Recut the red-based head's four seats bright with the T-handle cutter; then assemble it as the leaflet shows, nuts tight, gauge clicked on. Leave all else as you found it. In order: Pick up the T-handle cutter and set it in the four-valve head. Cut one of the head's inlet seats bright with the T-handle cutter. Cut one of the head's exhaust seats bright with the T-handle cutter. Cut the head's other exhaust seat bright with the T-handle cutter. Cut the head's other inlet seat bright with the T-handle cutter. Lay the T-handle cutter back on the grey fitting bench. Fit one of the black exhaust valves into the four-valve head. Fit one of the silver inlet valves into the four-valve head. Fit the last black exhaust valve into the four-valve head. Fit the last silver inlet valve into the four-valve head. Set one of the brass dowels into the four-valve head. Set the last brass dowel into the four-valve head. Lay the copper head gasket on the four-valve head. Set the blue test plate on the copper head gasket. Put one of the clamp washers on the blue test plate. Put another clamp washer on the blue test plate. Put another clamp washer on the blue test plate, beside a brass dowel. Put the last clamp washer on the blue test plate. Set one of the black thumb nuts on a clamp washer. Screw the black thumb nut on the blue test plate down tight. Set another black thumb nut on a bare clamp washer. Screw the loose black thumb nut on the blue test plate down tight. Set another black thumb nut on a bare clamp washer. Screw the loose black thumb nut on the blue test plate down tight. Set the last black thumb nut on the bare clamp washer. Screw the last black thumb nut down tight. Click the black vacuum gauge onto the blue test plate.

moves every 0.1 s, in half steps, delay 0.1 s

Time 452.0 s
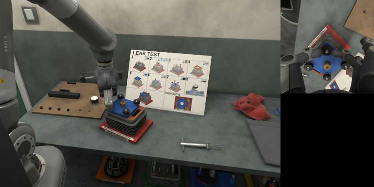C531 R465623431500600499483501599021t500476658i530595676m500520660r470597675e425495364

hold
hold
hold
R500500500500500500500
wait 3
Rt500517490m500473484
Rt500505497m500491496
Rt500499500m500501500
Rt500497500m500502500
Rt500496500m500504500
Rt500495500i500502499m500506500r500502499
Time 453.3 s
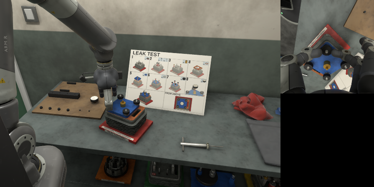C531 R465623431500600499483501599023t500474658i530595676m500521660r470596676e425494364

Rt500495500i500515492m500508500r500515492
Ri500517491m500505500r500520489
Ri500516490r500519488
Rt500499500i500515489r500515489
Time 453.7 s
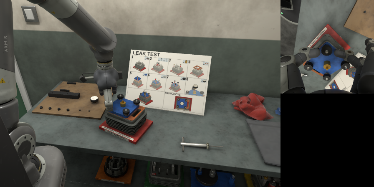C531 R465623431500600499483501599035t500470658i530609669m500528660r470611668e425494364

Ri500513490r500510492
Ri500509493r500507494
Ri500505496
hold
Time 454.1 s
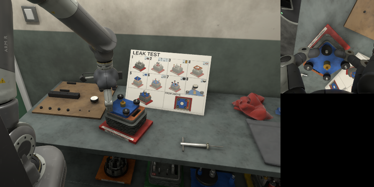C531 R465623431500600499483501599036t500469658i530623658m500528660r470624658e425494364

hold
R500504500500462500500
R498508499499422502500
R498506499499408502500
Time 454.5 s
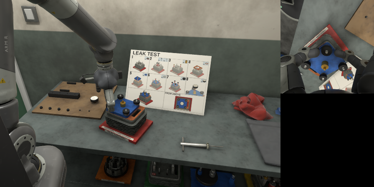C531 R464624431500600499455501589036t500469658i530624657m500528660r470624657e425495364

R500502500500408500500
R500500500500406500500
R500500500500412500500
R500500500500446500500
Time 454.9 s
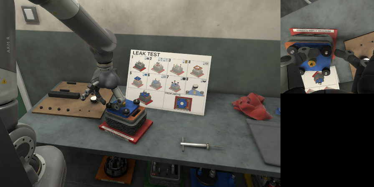C531 R464625431500600499412500547036t500469658i530624657m500528660r470624657e427495363

hold
hold
hold
R503500499t500505500m500495500
R503500497
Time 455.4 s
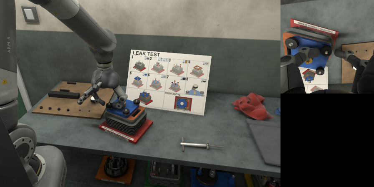C531 R464625431500600499405500532036t500469658i530624657m500528660r470624657e427495363

R503500499t500505500m500495500
Rt500503500m500495500
Rt500503500m500499500
R500500500500502500500t500503500
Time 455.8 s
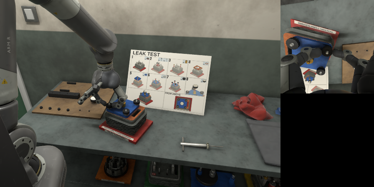C531 R465625431500600499406500533026t500474658i530624657m500523661r470624657e427495363

R500500500500520500500t500506496i500497502m500486493r500497502
R500500500500538500500t500514491i500493506m500472483r500493506
R500500500500546500500t500521487i500492506m500464475r500492506
R503500499500548500500i500492506m500466477r500492506
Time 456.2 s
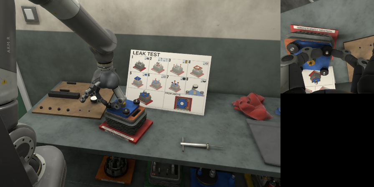C531 R465624431500600499416501554022t500475657i530619662m500521659r470619662e427495363

R501500498500548500500t500523487i500492506m500464476r500492506
R501502498500548500500i500492505r500492505
R501502498502550501500i500492505r500492505
R503504499502548501500i500492505r500492505
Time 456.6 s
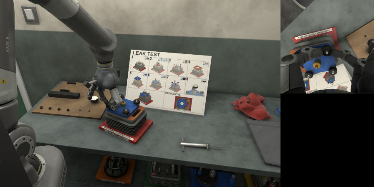C531 R465624431500600500440500580021t500476657i530609668m500521660r470609668e426494363

R503504499500548500500i500492505r500492505
R501506498500550500500i500492504r500492504
R501506498500550500500t500522486i500491504r500491504
R499508497499548502500i500493504r500493504
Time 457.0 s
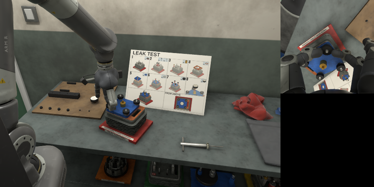C531 R465624431500600500471500596022t500476658i530599674m500521660r470599674e425494363

R497508497499532502500
hold
hold
R500500500500500500500
